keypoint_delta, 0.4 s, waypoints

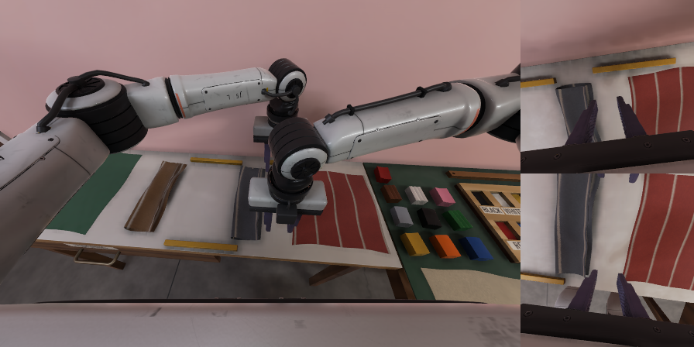R 47 412 160, 0 100 0, 100 0 -7, 41. L 49 412 345, 0 100 0, 100 0 -7, 41. Base. Head 0 52. Camera 1274, 0 79 61, 100 0 0

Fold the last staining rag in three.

R559510497500499501500500501 L558510498501500500501500500 B500500500
